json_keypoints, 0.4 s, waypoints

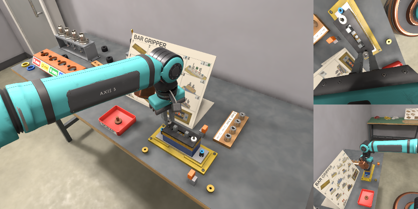R 552 -270 126, 0 0 -100, -79 61 0, 17. Camera 90 -457 666, 66 32 -68, 37 -93 -9
{"arm": {"points": [552.1, -269.7, 245.5, 566.7, -281.3, 125.5, 537.3, -258.7, 125.5]}}

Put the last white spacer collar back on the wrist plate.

{"arm": {"points": [551.6, -269.9, 224.7, 559.5, -276.4, 104.7, 543.6, -264.2, 104.7]}}
